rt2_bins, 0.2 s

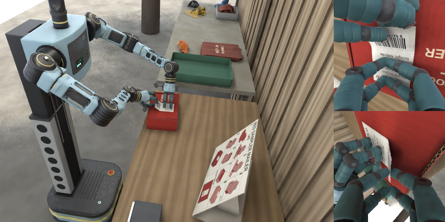R 427 187 894, 58 61 -54, -65 -4 -76, 0, tips 19 -8 130, 19 7 131, -19 6 131, -19 -9 131. L 506 183 873, 2 -43 -90, -5 90 -43, 0, tips 19 0 126, 19 -9 131, -19 -9 131, -19 -1 127. Base. Camera 612 -991 1770, -7 78 -62, 99 14 6

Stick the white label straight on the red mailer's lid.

0 128 128 128 128 128 128 222 128 124 128 128 134 128 128 132 128 128 125 128 128 128 128 128 128 128 255 128 146 140 128 101 150 128 101 150 128 154 149 128 128 128
